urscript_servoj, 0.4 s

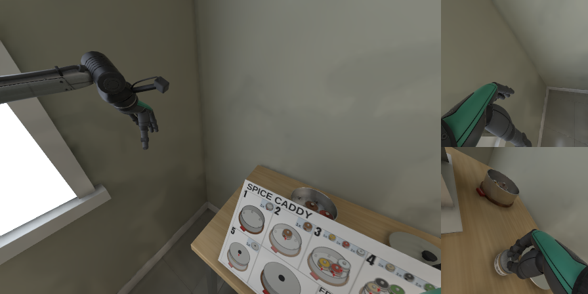R joints 16 117 -96 100 64 33 31, 143 -609 916, 4 0 -100, 100 -6 4, 6, tips 15 35 125, 25 55 126, 7 57 127, -10 41 66, -22 39 59. L joints 114 45 -98 97 77 -73 55, 554 150 1237, 0 0 -100, -100 0 0, 96, tips 15 12 123, 21 -106 124, 4 -106 125, -13 -107 122, -28 -104 102. Torso joints 380. Base. Camera 98 -13 1461, 84 -13 -53, -15 -99 0
servoj([0.2854, 2.0502, -1.6781, 1.7523, 1.1199, 0.5793, 0.5411]) # right
rq_move(239) # right
set_thumb([0.015, 0.035, 0.125]) # right
set_index([0.025, 0.055, 0.126]) # right
set_middle([0.007, 0.057, 0.127]) # right
set_ring([-0.010, 0.041, 0.066]) # right
set_little([-0.022, 0.039, 0.059]) # right
servoj([1.9922, 0.7778, -1.7173, 1.6945, 1.3523, -1.2816, 0.9617]) # left
rq_move(0) # left
set_thumb([0.015, 0.012, 0.123]) # left
set_index([0.021, -0.106, 0.124]) # left
set_middle([0.004, -0.106, 0.125]) # left
set_ring([-0.013, -0.107, 0.122]) # left
set_little([-0.028, -0.104, 0.102]) # left
set_torso([0.380])
set_base([0.000, 0.000, 0.0000])

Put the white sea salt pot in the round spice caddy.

servoj([0.2672, 2.0915, -1.6438, 1.7831, 1.0925, 0.5715, 0.5733]) # right
rq_move(255) # right
set_thumb([0.016, 0.041, 0.123]) # right
set_index([0.024, 0.054, 0.125]) # right
set_middle([0.006, 0.054, 0.125]) # right
set_ring([-0.010, 0.041, 0.063]) # right
set_little([-0.020, 0.039, 0.056]) # right
servoj([1.9919, 0.7797, -1.7173, 1.6951, 1.3526, -1.2808, 0.9605]) # left
set_base([0.000, 0.000, 0.0004])
